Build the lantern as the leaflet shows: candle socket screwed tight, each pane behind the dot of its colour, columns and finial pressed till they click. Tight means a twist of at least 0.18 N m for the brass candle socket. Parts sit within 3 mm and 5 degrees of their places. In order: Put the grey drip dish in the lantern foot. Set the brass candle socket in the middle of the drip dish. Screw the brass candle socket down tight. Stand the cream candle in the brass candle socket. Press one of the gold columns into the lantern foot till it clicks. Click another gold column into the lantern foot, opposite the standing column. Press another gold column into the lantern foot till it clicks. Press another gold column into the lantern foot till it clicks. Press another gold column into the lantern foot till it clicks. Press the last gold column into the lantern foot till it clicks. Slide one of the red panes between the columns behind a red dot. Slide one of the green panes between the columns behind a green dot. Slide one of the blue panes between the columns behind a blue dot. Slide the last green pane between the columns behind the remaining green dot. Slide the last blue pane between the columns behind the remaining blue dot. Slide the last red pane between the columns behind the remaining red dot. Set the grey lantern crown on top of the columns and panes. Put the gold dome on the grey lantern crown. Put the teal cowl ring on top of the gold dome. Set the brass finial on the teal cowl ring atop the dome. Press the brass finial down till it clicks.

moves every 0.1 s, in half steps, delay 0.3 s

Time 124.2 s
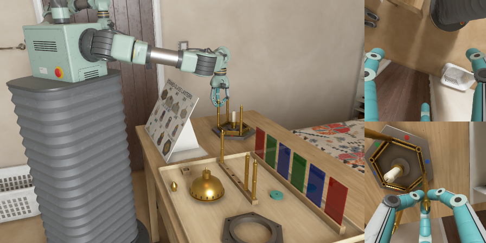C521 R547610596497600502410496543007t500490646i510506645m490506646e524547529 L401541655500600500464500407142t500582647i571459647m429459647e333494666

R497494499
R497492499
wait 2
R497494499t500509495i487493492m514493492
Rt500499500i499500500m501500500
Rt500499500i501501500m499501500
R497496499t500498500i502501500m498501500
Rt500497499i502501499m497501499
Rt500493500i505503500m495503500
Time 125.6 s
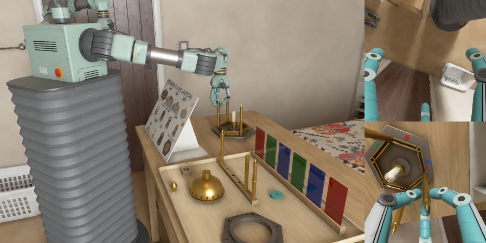C521 R547609596497600502410497543019t500483646i515509646m485509646e524547529 L401541654500600500464500407142t500582647i571459647m429459647e332494666

R496498499
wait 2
R497480499
R497462499
R497440497
R497432490
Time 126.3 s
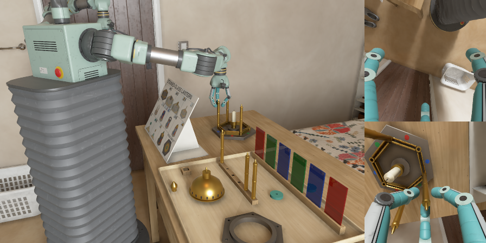C521 R547609596497600502410496543025t500480647i517510647m482510647e524547529 L401541654500600500464500407142t500582647i571459647m429459647e332494666

R499430465
R502436434
R504456398
R502478374498500501500
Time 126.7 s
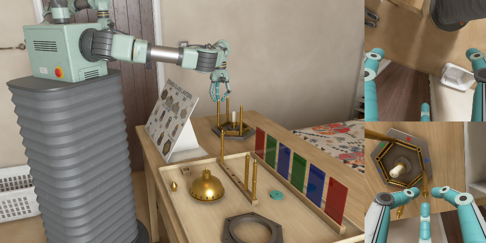C521 R547599595497600502410497543025t500480647i517510647m482510647e525541527 L401541654500600500464500407142t500582647i571459647m429459647e332494666

R504494360
R505500356499500498500
R504502358
R504502358
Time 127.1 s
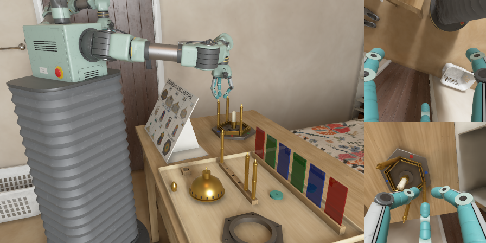C521 R548594576497600501410497543025t500480647i517510647m482510647e525537509 L401541654500600500464500407142t500582647i571459647m429459647e332494666

R504502358
R504502358
R503502356
R504502358497500499500
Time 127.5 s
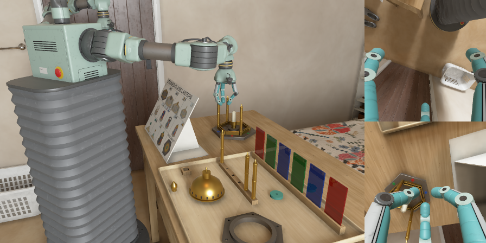C521 R550595553498600502410498543025t500480647i517510647m482510647e520532488 L401541654500600500464500407142t500582647i571459647m429459647e332494666

R505500356
R504500358
R504500358e444454429
R504502358e444462436
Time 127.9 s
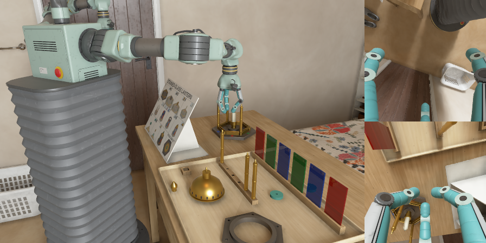C521 R551596529499600501410499543025t500480647i517510647m482510647e512524472 L401541654500600500464500407142t500582647i571459647m429459647e332494666

R506502358
R505502356499500498500
R506502358
R504502358
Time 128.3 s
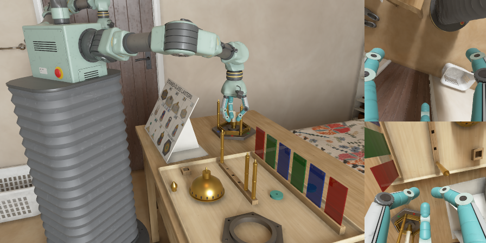C521 R552597506499600501410499543025t500480647i517510647m482510647e502516460 L401541654500600500464500407142t500582647i571459647m429459647e332494666

R504502358e460490466
R504502358
R504502360499500498500
R504504367
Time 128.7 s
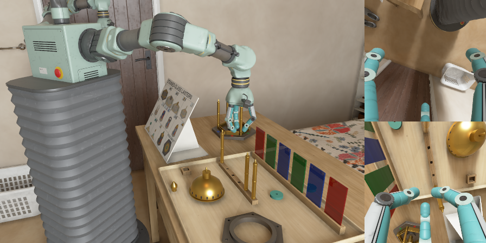C521 R553598482499600501410499543025t500480647i517510647m482510647e494512453 L401541654500600500464500407142t500582647i571459647m429459647e332494666

R502512392
R500520427
R498516461
R499508484
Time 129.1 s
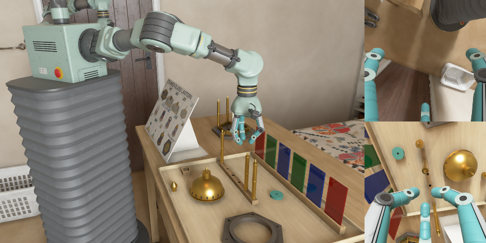C521 R554599460500600501410500543025t500480647i517510647m482510647e490512450 L401541654500600500464500407142t500582647i571459647m429459647e333494666

hold
hold
hold
R496512501
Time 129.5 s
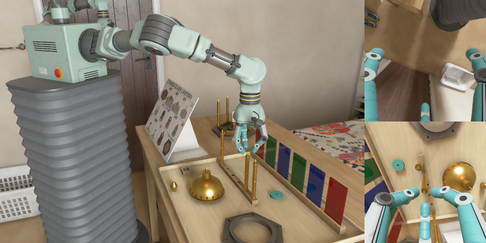C521 R554602455500600501410500543025t500480647i517510647m482510647e490513449 L401541654500600500464500407142t500582647i571459647m429459647e333494666

R496528501
R496542501
R498544501
R497538499
R498526501
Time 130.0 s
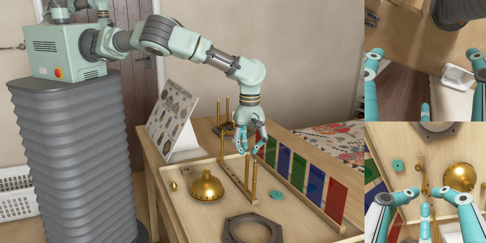C521 R554605455500600500410500543025t500480647i517510647m482510647e491515450 L401541654500600500464500407142t500582647i571459647m429459647e333494666

R498514501
R497504499
hold
Rt500504500i496497500m504498500
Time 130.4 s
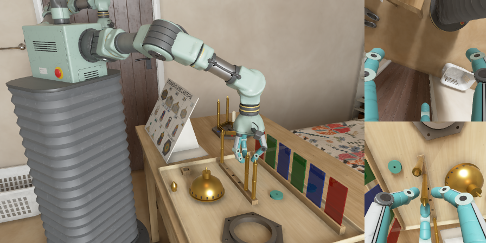C521 R554611455500600500410500543025t500480647i517510647m482510647e493518451 L401541654500600500464500407142t500582647i571459647m429459647e333494666

Rt500505500
Rt500505500i495497500m505497500
Rt500505500i495497500m505497500
Rt500505500i495497500m505497500
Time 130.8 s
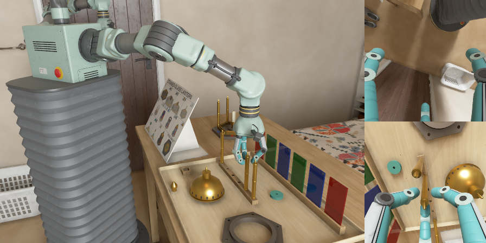C521 R554612455500600500410500543023t500481647i517510647m483510647e493518451 L401541654500600500464500407142t500582647i571459647m429459647e332494666

Rt500505500i495497500m505497500
Rt500504498i494497497m505497497
Rt500511494i485491490m515491490
Rt500518488i476486481m524486481
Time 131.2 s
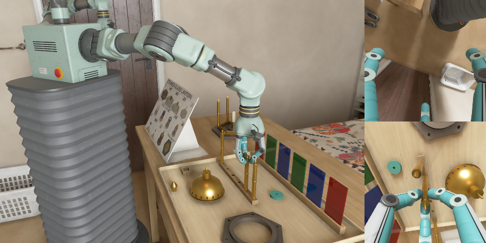C521 R554612455500600500410500543011t500487647i511507647m488507647e493518451 L401541654500600500464500407142t500582647i571459647m429459647e333494666

Rt500520487i475485480m526485480
Ri475486481
Rm525486481
hold
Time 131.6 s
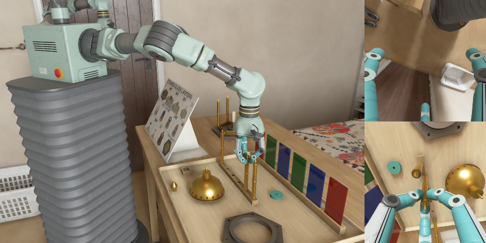C521 R554612455500600500410500543007t500489646i509505646m489506646e493518451 L401541654500600500464500407142t500582647i571459647m429459647e333494666

hold
R496478499e492498494
R497458503
R496434520
R495428545
R494442581 L496498499
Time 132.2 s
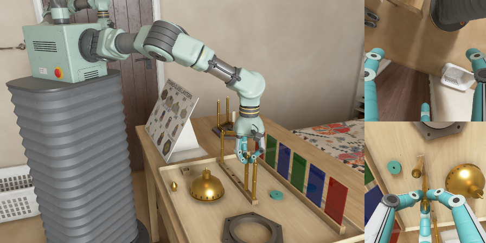C521 R554611455500600500410500543007t500489646i509505646m490506646e492517450 L401541654500600500464500407142t500582647i571459647m429459647e332494666

R495466613
R495486631e528502523
R496494640
R495496638
